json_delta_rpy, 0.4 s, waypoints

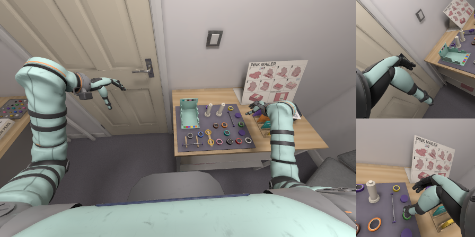R 472 -437 978, 28 31 -91, 74 -67 1, 48, tips 13 9 105, 20 69 105, 5 70 105. L 425 219 1166, 3 -19 -98, -93 36 -10, 81, tips 13 10 103, 18 -89 104, 3 -90 105. Base. Camera 72 -5 1508, 57 -3 -82, -6 -100 0

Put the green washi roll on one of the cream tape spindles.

{"right": {"position": {"x": -3.3, "y": -21.8, "z": -12.0}, "rotation": {"roll": 1.6, "pitch": -0.8, "yaw": -3.4}, "thumb": {"thumb_x": 0.1, "thumb_y": -0.4, "thumb_z": 0.0}, "index": {"index_x": 0.0, "index_y": -0.6, "index_z": 0.0}, "middle": {"middle_x": 0.0, "middle_y": 0.5, "middle_z": 0.0}}, "left": {"position": {"x": 0.8, "y": 0.7, "z": -0.4}}, "base": {"forward": 0.2, "left": 0.2, "turn_left": 0.0}}
